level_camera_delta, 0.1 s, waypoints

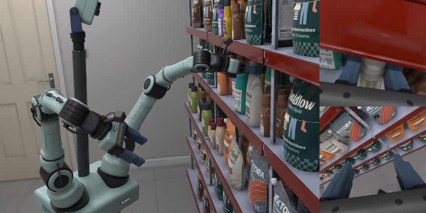R -86 385 906, 72 65 24, -8 42 -90, 72. L 359 242 1294, 96 26 14, 15 0 -99, 41. Camera 1558, -2 27 96, 100 7 0

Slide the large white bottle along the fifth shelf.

R500500500 L499498500499500501460
